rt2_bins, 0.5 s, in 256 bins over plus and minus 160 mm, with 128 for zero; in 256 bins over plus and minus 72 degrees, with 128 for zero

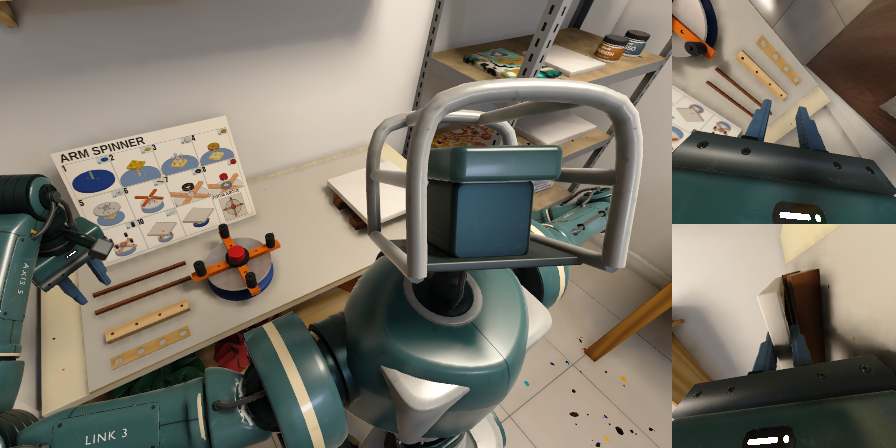R 446 -389 69, 100 0 -10, -10 0 -100, 19. L 389 441 238, 0 1 -100, -55 84 0, 36. Base. Camera -115 267 771, 59 -38 -71, -50 -87 5

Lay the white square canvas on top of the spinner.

0 130 170 172 128 121 150 234 129 128 128 129 128 129 172 128 128 128
